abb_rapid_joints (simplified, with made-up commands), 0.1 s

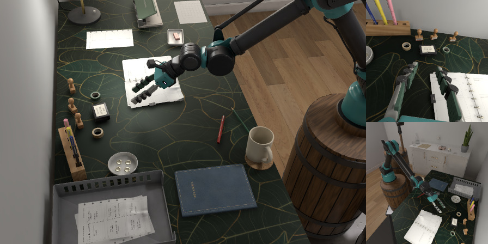R joints -49 39 132 2 41 -3, 778 617 104, 47 58 -66, 78 -63 0, 51. Camera -154 1241 1109, 51 -47 -72, -66 -75 3
MoveAbsJ [-48.7,39.0,131.6,2.4,41.3,-3.4], v10, fine, tool0;
g_MoveTo 50.5;

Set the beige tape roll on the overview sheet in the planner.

MoveAbsJ [-51.9,43.0,128.2,-1.3,40.6,1.8], v400, fine, tool0;
g_MoveTo 59.1;
